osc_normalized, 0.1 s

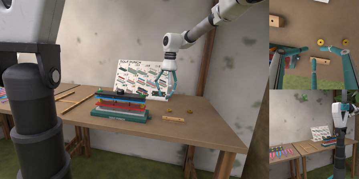R 375 -460 106, -1 0 -100, -54 -84 0, 43, tips 0 -28 200, 24 14 200, -24 14 199. Base. Camera -338 -275 351, 96 -1 -29, 0 -100 4

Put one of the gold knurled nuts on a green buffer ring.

[0.020, -0.041, -0.100, 0.003, 0.001, 0.178, 0.51, 0.000, 0.000, 0.000, 0.000, 0.000, 0.000, 0.000, 0.000, 0.000, 0.000, 0.000, 0.000]
